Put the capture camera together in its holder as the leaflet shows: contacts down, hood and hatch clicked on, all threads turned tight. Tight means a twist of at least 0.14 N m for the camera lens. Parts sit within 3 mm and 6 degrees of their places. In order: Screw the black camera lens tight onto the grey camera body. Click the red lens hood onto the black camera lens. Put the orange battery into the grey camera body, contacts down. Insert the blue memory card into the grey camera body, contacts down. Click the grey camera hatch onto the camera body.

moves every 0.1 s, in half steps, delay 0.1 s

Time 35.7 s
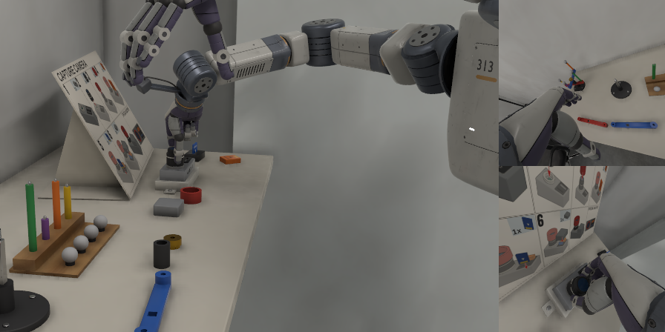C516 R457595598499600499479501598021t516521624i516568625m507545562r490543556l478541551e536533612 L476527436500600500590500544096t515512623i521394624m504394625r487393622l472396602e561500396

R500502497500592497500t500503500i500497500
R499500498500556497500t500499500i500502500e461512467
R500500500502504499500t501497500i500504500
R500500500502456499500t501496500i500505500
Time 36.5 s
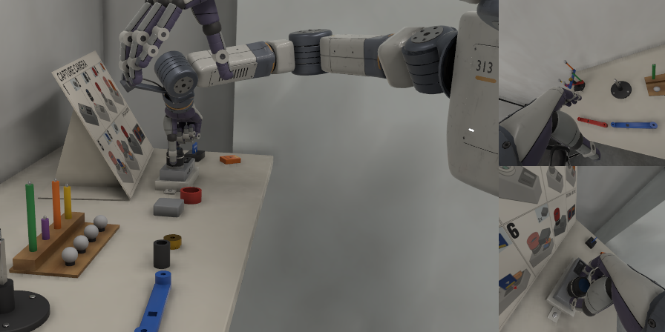C516 R457595598500600500494500600029t516516625i516575625m507544563r490543556l478541551e533536610 L476527436500600500590500544096t515512623i521394624m504394625r487393622l472396602e561500396

R499500498500380500500m500500506
R499498498500380500500m500500506r500500504l500500502
R500500500497384500500r500500502l501500502
R503500500497390500500m500500503r500500502
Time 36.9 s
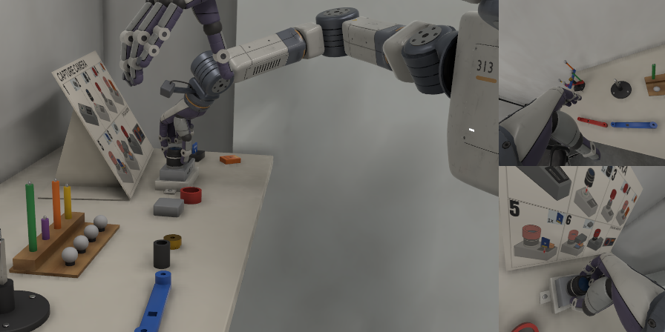C516 R457595597501600501424500565028t515517624i516576625m507543571r490541563l478539556e548525618 L476527436500600500590500544096t515512623i521394624m504394625r487393622l472396602e561500396

R501498502498406501500e530456504
R498498501497422503500r500500502l500500502
R496498501498434501500r500499501
R496498501498438501500r500499501
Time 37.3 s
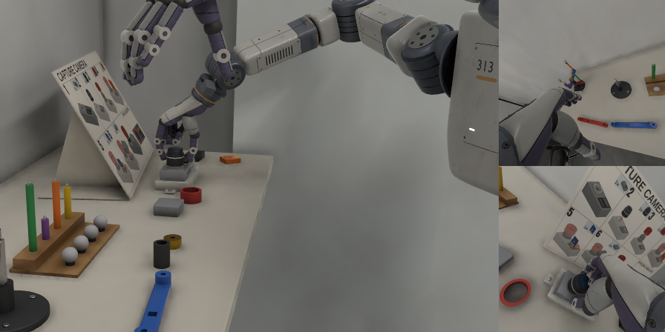C516 R458595597501600500400501501028t515517624i516577625m507543574r490541565l479539559e555516619 L476527436500600500590500544096t515512623i521394624m504394625r487393622l472396602e561500396

R497498503498436501500
R498500501498436501500
R500500500500434500500
R500502497500426500500
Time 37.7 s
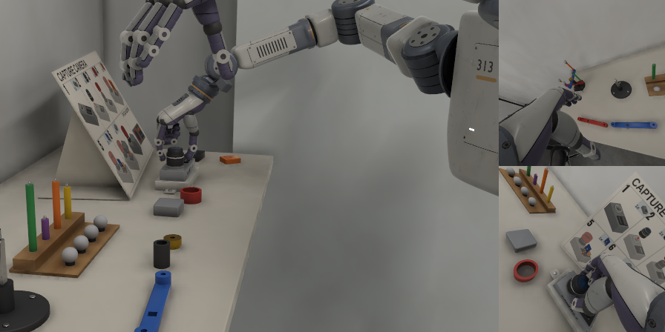C516 R457595598500600500406500465028t515517624i516577625m507543574r490540566l478539559e555519620 L476527436500600500590500544096t515512623i521394624m504394625r487393622l472396602e561500396

R499500498500414500500
R499500498498402501500
R499500498498390501500
R499500498500384500500
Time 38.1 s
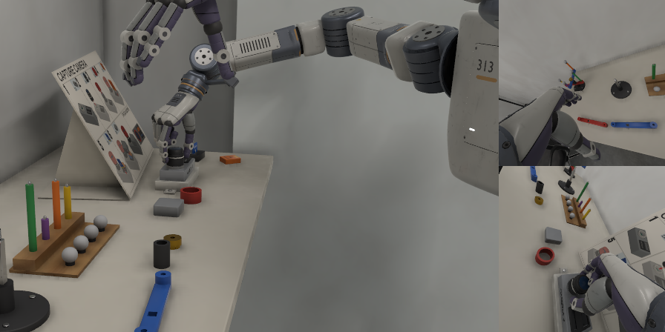C516 R457595598500600500446500416028t515517624i516577625m507543574r490540566l478539559e544529616 L476527436500600500590500544096t515512623i521394624m504394625r487393622l472396602e561500396

R500500497500380500500
R502500499500384500500t499505500i499495500
R502502499502404499500
R502500499502432499500t500505500i500495500
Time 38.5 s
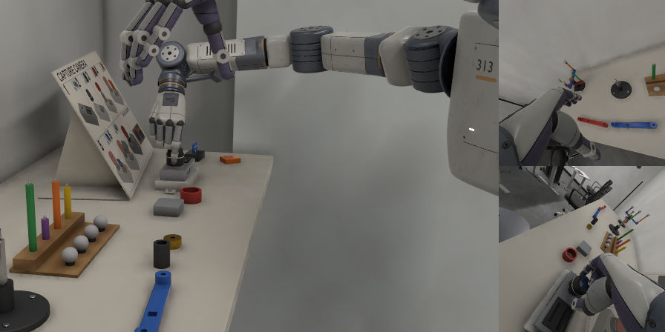C516 R457595597499600499511499401027t515518625i515576625m507543574r490540566l478539559e529536607 L476527436500600500590500544096t515512623i521394624m504394625r487393622l472396602e561500396

R501500502502464499500t500505500i500494500
Ri501495499
Rt500511498i501489498m500500498r500500498l500501498
Rt501517495i503482495m500500497r500500497l501500497
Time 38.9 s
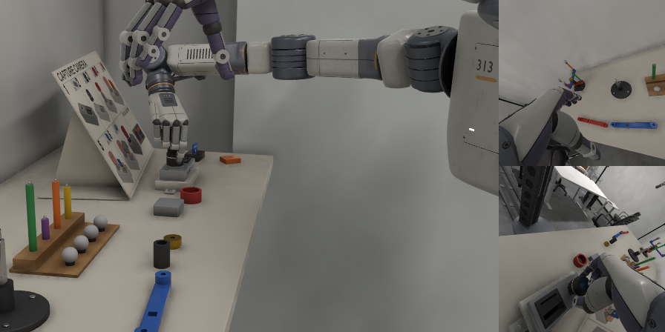C516 R457595597500600499541499409021t515522625i515572626m507543574r490540566l478539559e520539600 L476527436500600500590500544096t515512623i521394624m504394625r487393622l472396602e561500396

Rt501518495i503481495m500500497l501501497
Rt501519495i503479495m500500497r500500497l501501498
Rm500500497r500500497l501501498
R501500502m500500497l500500498
Rm500500497r500500497l500500498
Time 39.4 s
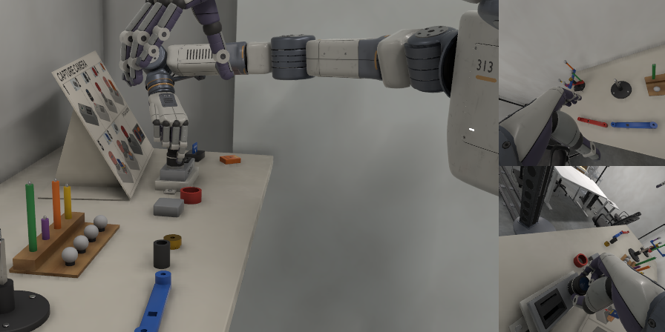C516 R457595597500600499541499409019t515523624i516571626m507544569r490540562l479540556e520539600 L476527436500600500590500544096t515512623i521394624m504394625r487393622l472396602e561500396

hold
Rm500500497r500501497l500501498
hold
hold
R501502502503516500500t502522494i503477493m500501498r500501498l500501498
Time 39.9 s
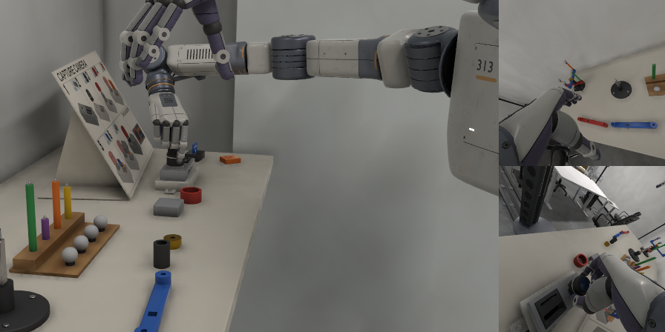C516 R457595597500600499541499409019t515523624i515571626m507544565r490541558l479541552e520539600 L476527436500600500590500544096t515512623i521394624m504394625r487393622l472396602e561500396

R501502502503540500500t502523494i503476493
R501504504500574500500
R501504504500604500500r499502499
R501506504500624500500t504523494
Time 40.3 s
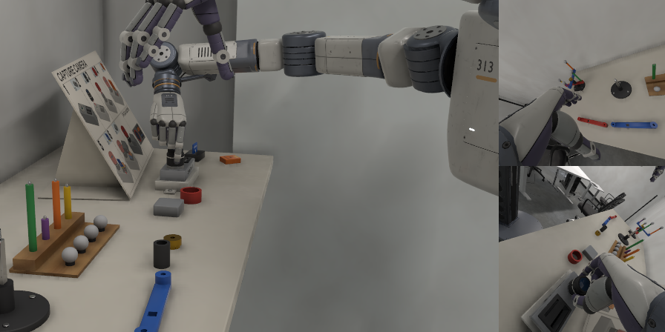C516 R457595597500600500510500400019t514523624i516571626m507545563r490542556l478542551e527538605 L476527435500600500590500544096t515512623i521394624m504394625r487393622l472396602e561500396

R500506503500630500500e616438566
R500506503500622500500
R501506502498606501500
R503508503501592502500
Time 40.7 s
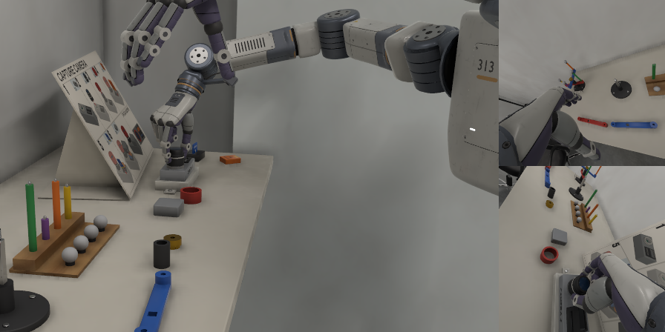C516 R457595597501600500434501425019t515524624i516571626m507545563r490543556l478542551e547527617 L476527435500600500590500544096t515512623i521394624m504394625r487393622l472396602e561500396

R503506503501582502500
R503506503500572500500
R503506503500566500500
R501506502499564498500
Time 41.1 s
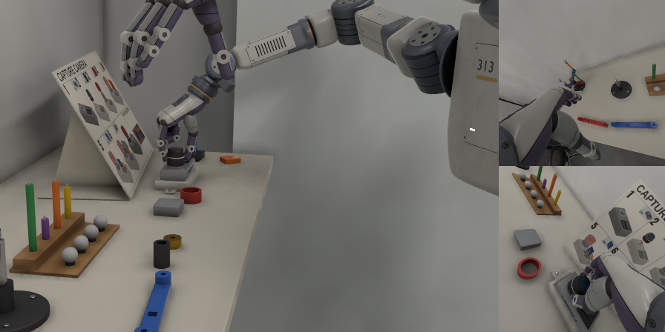C516 R457595597500600500405500468019t516524624i516571626m507545563r490543556l478542551e555519619 L476527435500600500590500544096t515512623i521394624m504394625r487393622l472396602e561500396

R501508502500564497500e496484495
R501508502500566497500e500514503
R501506502502570499500e497536505
R501506502501574502500
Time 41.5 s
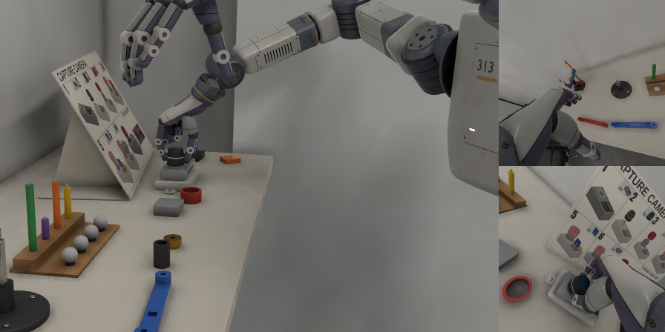C516 R458595597500600499401500516019t516524624i516571626m507545563r490543556l478542551e555517619 L476527436500600500590500544096t515512623i521394624m504394625r487393622l472396602e561500396

R501506502502590499500
R498506501502610499500
R498506501502610499500
R498506501500592500500
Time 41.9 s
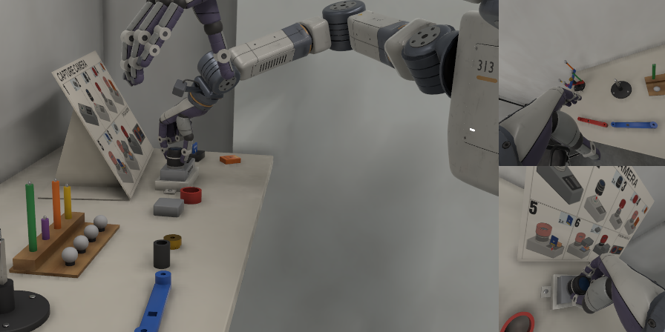C516 R457595597500600500425500567019t517523624i516571626m507545563r490543556l478542551e550522618 L476527436500600500590500544096t515512623i521394624m504394625r487393622l472396602e561500396

R500506503502572499500
R501506502500558497500
R501506502500552497500
R503506503500550497500
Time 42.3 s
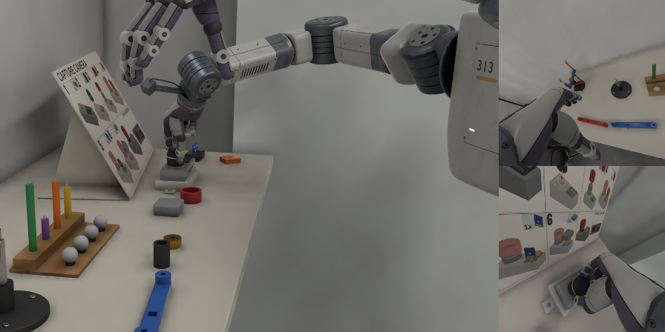C516 R457595597500600500466500594020t512523624i517570626m507545563r490543556l478542551e538532613 L476527436500600500590500544096t515512623i521394624m504394625r487393622l472396602e561500396

R503506503502542499500t507524493
R501506502502530499500
R501506502500522500500t510524494
R503504500499518498500
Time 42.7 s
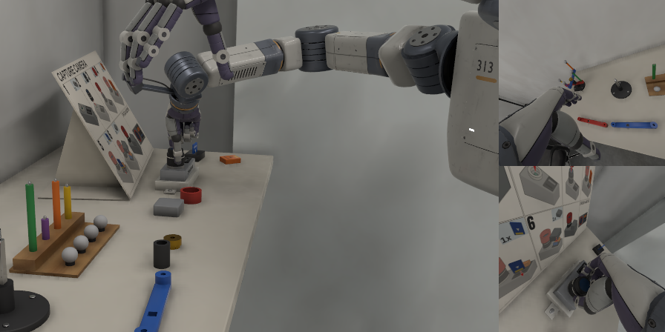C516 R457595597500600500486500599020t510522624i517569626m507545563r490543556l478542551e534535611 L476527436500600500590500544096t515512623i521394624m504394625r487393622l472396602e561500396

R500500500500498500500t512525493i501478493
hold
hold
R501502502
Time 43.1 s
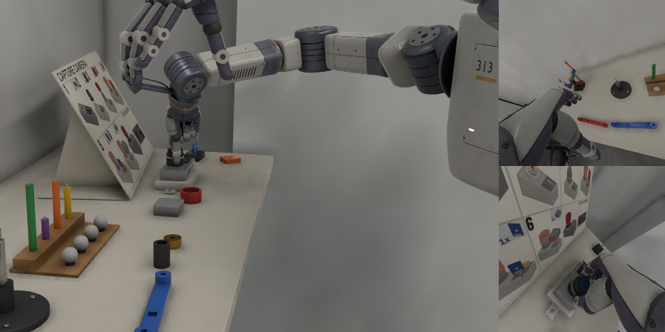C516 R457595597499600500486500599020t512522624i516569626m507545563r490543556l478542551e534535611 L476527436500600500590500544096t515512623i521394624m504394625r487393622l472396602e561500396

hold
Rt509521495i501481495
Rt504509498i500492498
R500500500t500499500i500501500
R500498500t500497500i500503500
R500496500t500496500i500505500
R500488500t501492500i500510500m500499504r500498504l500499503
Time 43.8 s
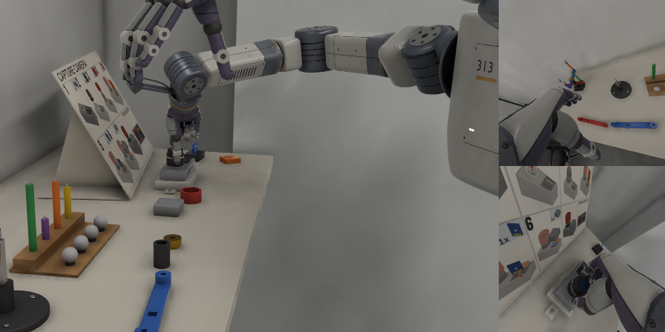C516 R457595597499600500486500599024t512519624i516572626m507545563r490543556l478542551e534535611 L476527436500600500590500544096t515512623i521394624m504394625r487393622l472396602e561500396

R500476500t502493500i499508500m500500506
R500458497500498500500t502496500i499505500m500500506r500498507l501498506
R503446492500494500500t501498500i499502500m499500506r500500504l500499504
R512452474500482500500t501498500i500503500m499499505r500500504l500500503
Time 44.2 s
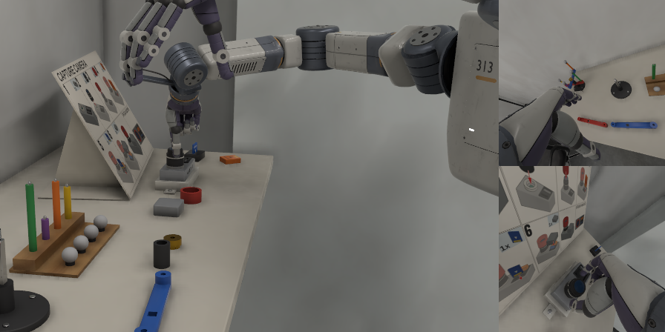C516 R457589597499600500485500599034t514513624i515580626m507544569r490541561l478540555e534534611 L476527436500600500590500544096t515512623i521394624m504394625r487393622l472396602e561500396

R520470456500468500500l500500502
R529498433499450498500m500500502r500500502
R537522418500438497500r500500502
R539542413500436497500l501500501
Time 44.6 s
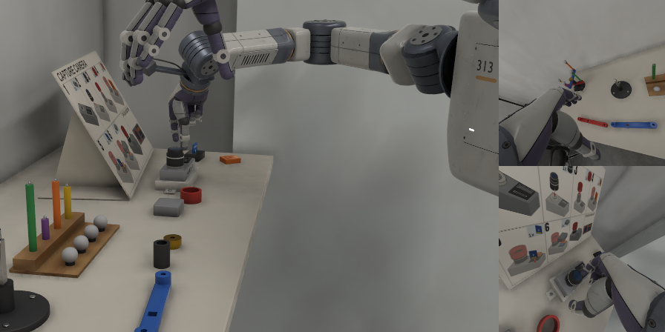C516 R461585587500600500462500592037t515511624i515583626m506543573r490541564l478540558e538531613 L476527436500600500590500544096t515512623i521394624m504394625r487393622l472396602e561500396

R535552422500442500500r500499501
R527556442497458500500r500499501
R517554464497474500500l500499501
R507542483499488498500
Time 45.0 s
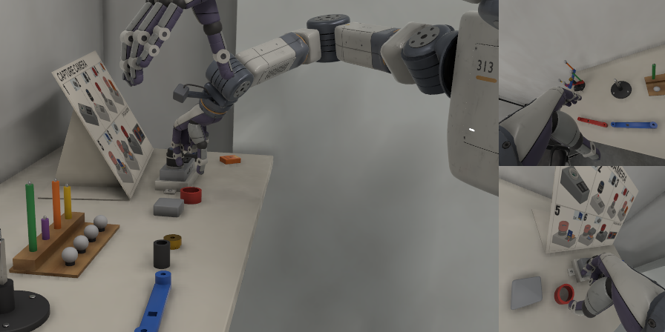C516 R468595574500600500433500574038t515511624i515583626m506544574r490540566l479540559e541529615 L476527436500600500590500544096t515512623i521394624m504394625r487393622l472396602e561500396

R502528493500494500500
R500514500
hold
hold
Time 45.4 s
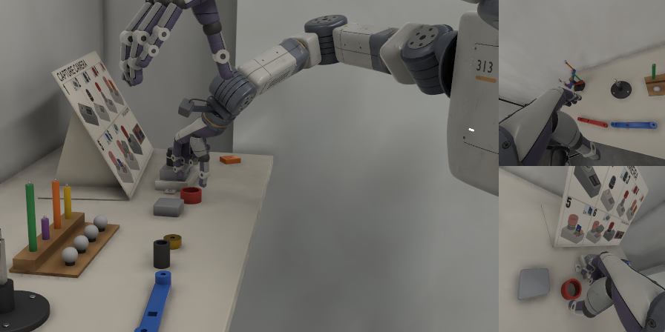C516 R468600572500600500429500571038t515511624i515583626m506544574r490540566l478539560e540530614 L476527436500600500590500544096t515512623i521394624m504394625r487393622l472396602e561500396

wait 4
R499498498
hold
hold
hold
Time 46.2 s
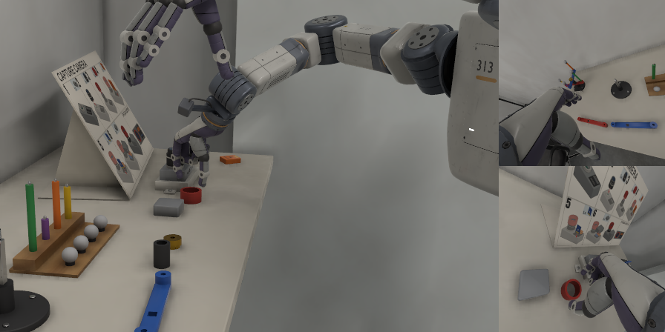C516 R468600572500600500430500571038t515511624i515583626m506544574r490540566l478539560e540530614 L476527436500600500590500544096t515512623i521394624m504394625r487393622l472396602e561500396

R500508500
R500518500
R500530500
R500538500t500505500i500496500
R502536499
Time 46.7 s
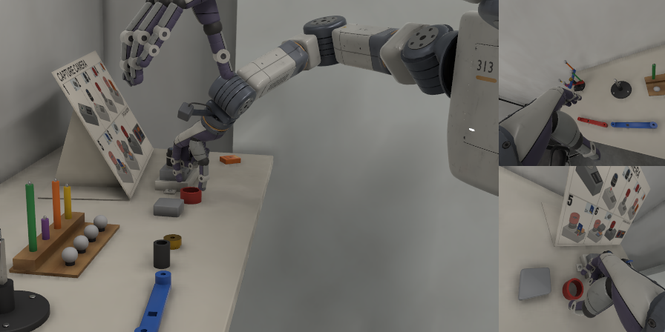C516 R468602572500600500430500571038t515511624i515583626m506544574r490540566l478539560e539531614 L476527436500600500590500544096t515512623i521394624m504394625r487393622l472396602e561500396

R502528499i500496500
R500514500t500504500i500495500
R498508501t500504500i500495500
Ri500494500
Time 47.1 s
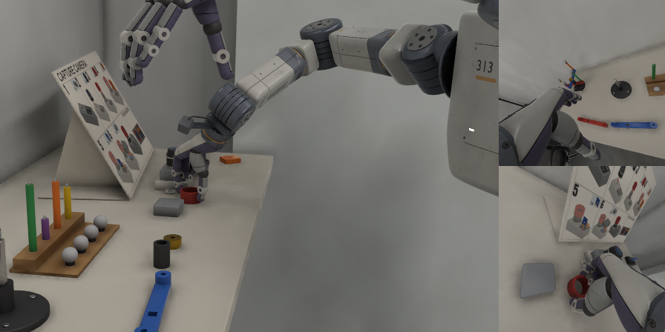C516 R468608572500600500430500571030t515516624i515578626m506544574r490540566l478539560e538533613 L476527436500600500590500544096t515512623i521394624m504394625r487393622l472396602e561500396

Rt500504500i500494500
Rt500505499i500493499
Rt501521496i502480495m500500498r500500498l501501498
Rt503535489i504467488m500500497r500500497
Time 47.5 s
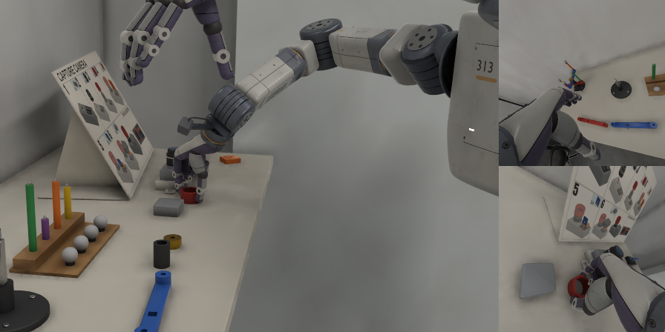C516 R468608572500600500430500571026t515518625i515574626m506544574r490540566l478539560e538533613 L476527436500600500590500544096t515512623i521394624m504394625r487393622l472396602e561500396

R502496499t504539486i506463485m500500497l501501497
R502488499t504540485i507462484m500500497r500500497
R500470500m500500497r500500497l500500498
R498448501i507461484m500500497l500500498
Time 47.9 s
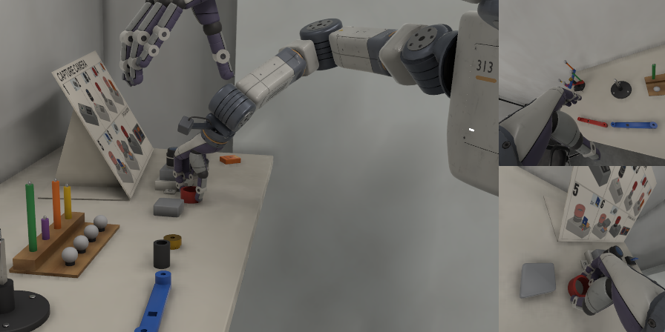C516 R468608572500600500430500571023t516520624i514572625m506544570r490540563l479540557e538533613 L476527436500600500590500544096t515512623i521394624m504394625r487393622l472396602e561500396

R498426504500502500500m500500497r500500497l500500498
R497414508500504500500
R490418525500512500500m500500497r500501497l500501498
R480432547500522500500
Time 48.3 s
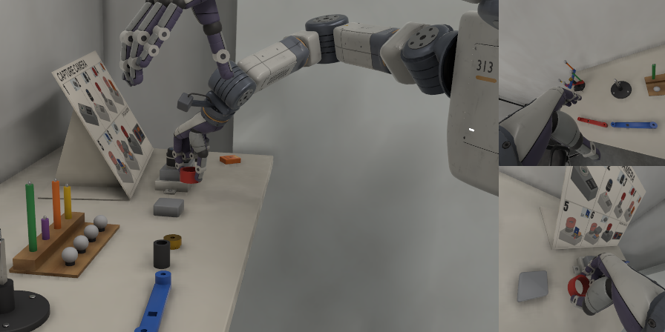C516 R468595573500600500430500572022t515521624i515573625m506544567r490540560l479540554e541529615 L476527436500600500590500544096t515512623i521394624m504394625r487393622l472396602e561500396

R468452570500534500500
R460470588500544500500t503539486m500501498r500501498l500501498
R458482592500546500500
R465492578500540500500
